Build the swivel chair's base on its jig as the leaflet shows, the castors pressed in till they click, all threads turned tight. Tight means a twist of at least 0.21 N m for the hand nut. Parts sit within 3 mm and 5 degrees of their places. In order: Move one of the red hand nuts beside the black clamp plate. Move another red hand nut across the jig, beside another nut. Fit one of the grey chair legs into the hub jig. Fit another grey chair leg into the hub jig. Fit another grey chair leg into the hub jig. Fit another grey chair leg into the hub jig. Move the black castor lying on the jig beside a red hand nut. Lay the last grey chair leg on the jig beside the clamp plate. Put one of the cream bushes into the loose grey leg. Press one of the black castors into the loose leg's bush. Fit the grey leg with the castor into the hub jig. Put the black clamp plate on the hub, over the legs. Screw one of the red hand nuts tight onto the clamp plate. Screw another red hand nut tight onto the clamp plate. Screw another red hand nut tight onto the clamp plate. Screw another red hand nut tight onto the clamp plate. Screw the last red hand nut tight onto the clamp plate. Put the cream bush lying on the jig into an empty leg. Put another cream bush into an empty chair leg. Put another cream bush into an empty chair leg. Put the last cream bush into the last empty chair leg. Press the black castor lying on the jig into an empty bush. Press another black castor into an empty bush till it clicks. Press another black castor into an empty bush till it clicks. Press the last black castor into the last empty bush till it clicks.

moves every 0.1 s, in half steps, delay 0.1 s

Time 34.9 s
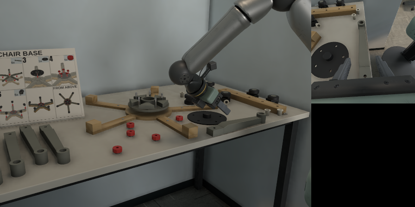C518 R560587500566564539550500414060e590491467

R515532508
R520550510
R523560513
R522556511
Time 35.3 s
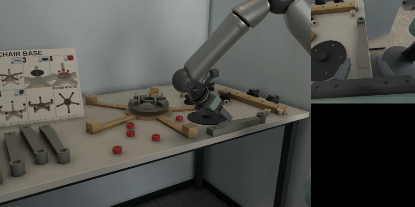C518 R564597502566564539550500414060e587494470

R515544508
R509532505
R506526505
R503518503
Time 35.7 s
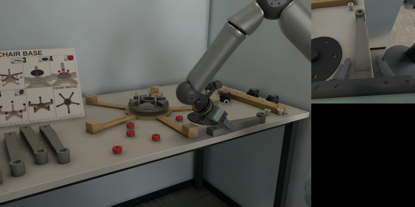C518 R567605504566564539550500414060e584497472

hold
hold
R500500500500500500460
R500500500500500500460
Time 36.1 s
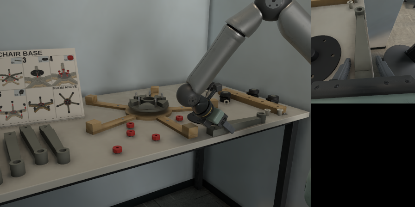C518 R567606504566564539550500414043e584498472

R500500500500500500460
R500500500500500500490
R500500500500500500490
R500500500500500500490
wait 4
R500488500
R499474502500498500500
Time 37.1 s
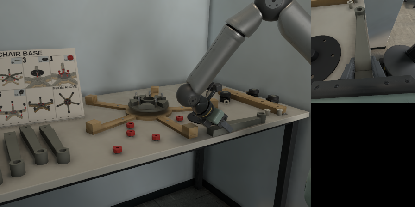C518 R567606504566564539550500414036e584497472

R491452513499496502500
R478434526499492502500
R462420544497486503500
R447418560497480503500
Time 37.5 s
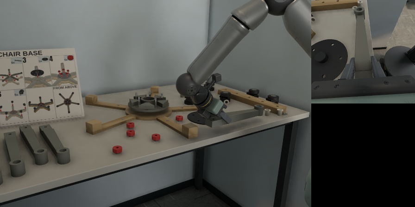C518 R563594508563566541555500416036e591491471

R440428575497476503500
R431442581496474505500
R423464590496470505500
R417484597497466503500
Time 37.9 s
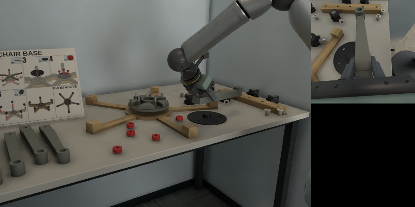C518 R549579525552570549570499428036e592492474

R414498600500466503500
R414500600503466503500
R413500602504464501500
R413500602504464501500
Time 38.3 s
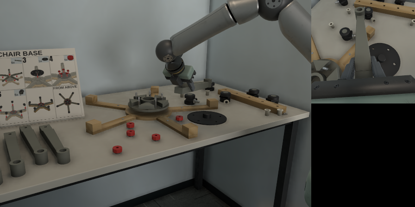C518 R533578544538571559584500446036e587499480

R413500602506466500500
R413500602508466499500
R413502599510466498500
R418504593510468498500
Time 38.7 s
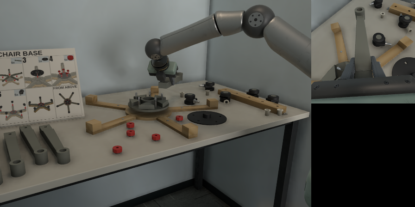C518 R511578569520569570596500473036e577518490

R435514574510474498500
R455522551508482499500
R475522526506490500500
R489522509
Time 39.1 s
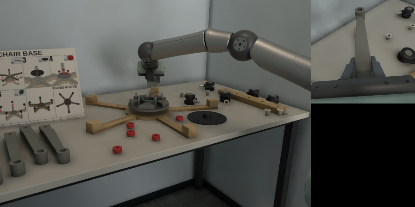C518 R499581584509565575599500489036e572533495

hold
hold
R500498500502500501500
hold
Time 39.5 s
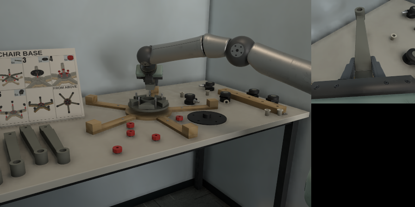C518 R498583584508565576599500490036e571534495

R500500500
hold
R498502499
R498506499
R500510500
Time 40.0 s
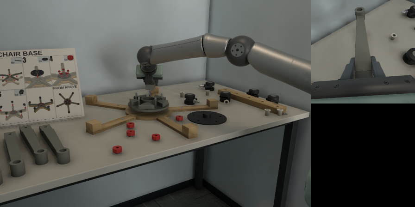C518 R498584584508565576599500490036e571535495

R500512500
R500514500
R500516500
R500510500
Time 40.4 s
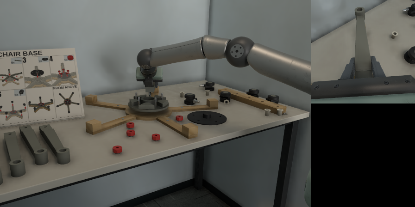C518 R498587584508564576599500490036e571536495

hold
hold
R500506500
R500512500
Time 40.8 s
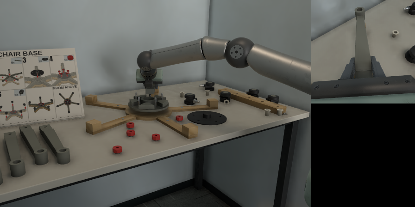C518 R498589584508565576599500490036e571536495

R499510502
hold
R498500499
R498500496
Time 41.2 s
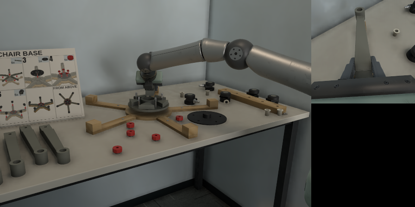C518 R498590584508565576599500490036e571537495

R501500496
R504500498
R503500500
R500502503
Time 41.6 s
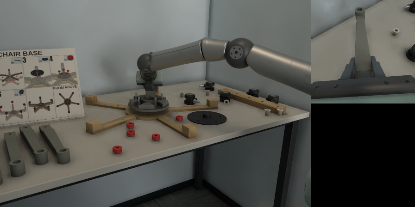C518 R498590584508564576599500490036e571536495

R500506503
R499506502
R498502499
hold
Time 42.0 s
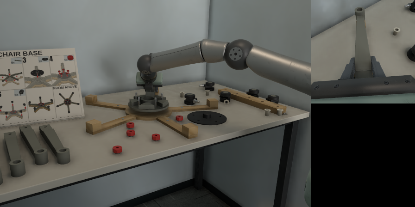C518 R498592584508565576599500490036e570537495

hold
hold
R500506500
R500516500
R500520500
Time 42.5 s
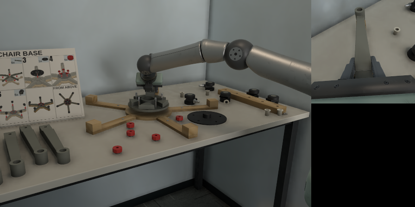C518 R498592584508565576599500490036e570538495

R498518499
R498510499500500500500
hold
R500504500
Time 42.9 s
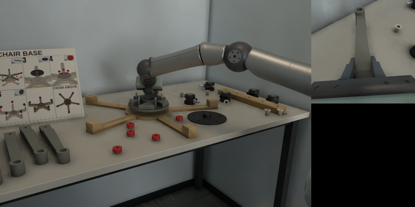C518 R498596584508564577599500490036e570539495

hold
R500504500497500500520
hold
hold
hold
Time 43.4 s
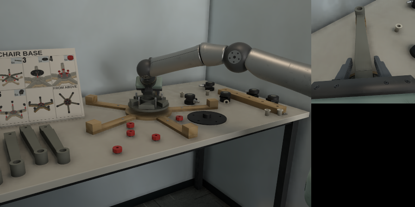C518 R498596584508565576599500490056e570540495

hold
hold
R500488500
R500476500e508490507
R500458497
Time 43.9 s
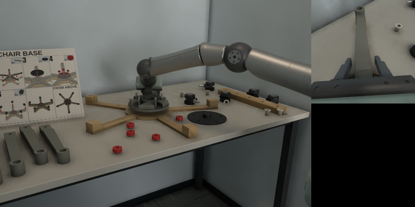C518 R498594584508565576599500490056e570539496

R498448493497500503500
R485452468492502509500
R475466443485504517504
R460482412476508524500
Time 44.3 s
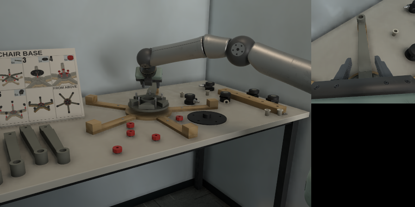C518 R495585579505568573599505489057e572531494

R453494390469510532500
R447502379468512533500
R448502377465514533500
R445504375462514531500
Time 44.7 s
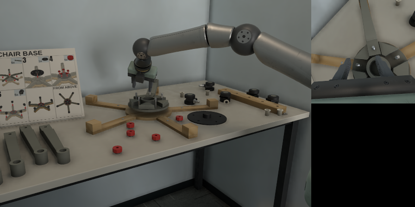C518 R485583555492583556594524477060e573522489

R447502376462514531500
R445502375462514528500
R447500376461516527500
R444500376461516527500e500498494
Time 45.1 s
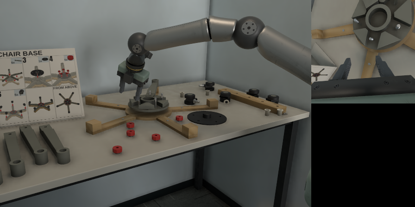C518 R473584527478592532584535458060e573519485

R447498376461516527500
R447498376458516524500
R445496375456514523500
R447498376457514521500
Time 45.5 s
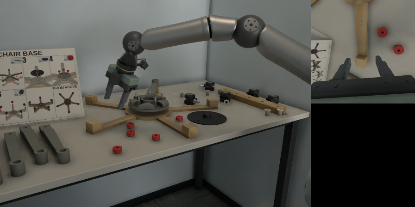C518 R461583499462592507570534438060e572519483

R447498376457514521500
R447496376456514520500
R448494377456514517500
R449494383456512514500
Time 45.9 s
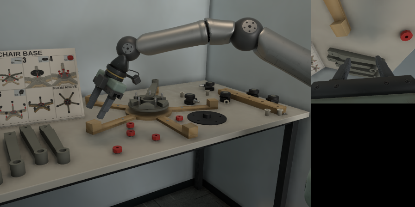C518 R449582471448584483558520421060e569522480

R452494391458510514500
R465498419469508510500
R478498449481504507500
R489500477489502504500
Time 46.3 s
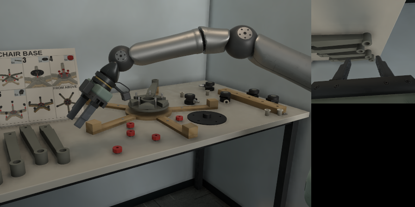C518 R440581450440572466551502414060e565527477

R497500495
R500500500
hold
hold
hold
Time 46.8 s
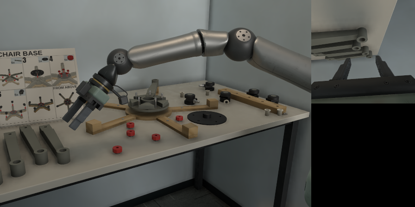C518 R439581448439571464551500414060e565527477

R496512499
R491524495
R484542491
R481552488
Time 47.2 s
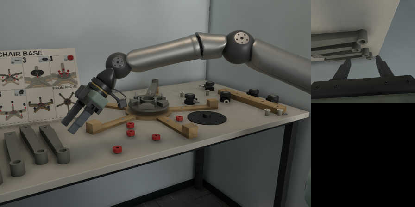C518 R438586447439571464551500414060e562531476

R479558487
R482552490
R488542492
R491532495
